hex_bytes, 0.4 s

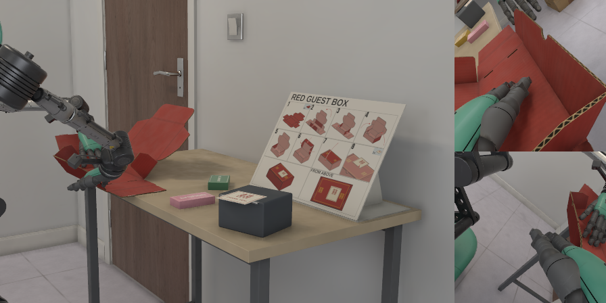R -328 417 1438, -9 99 13, -55 -16 82, 30, tips 55 104 74, 26 144 96, 5 154 102, -17 145 98, -39 122 87. L -418 403 1792, -1 100 5, -59 -4 81, 29, tips 56 -104 74, 26 -142 99, 4 -155 101, -18 -145 98, -39 -122 85. Base. Camera 1146, 0 18 98, 100 -1 0

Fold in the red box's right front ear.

41D9237F88088296C7B228008008008008008008008008008008008007FF80C7FE800800800800800800D948008008007FF7EF7F580480F809800800800800800800800800800
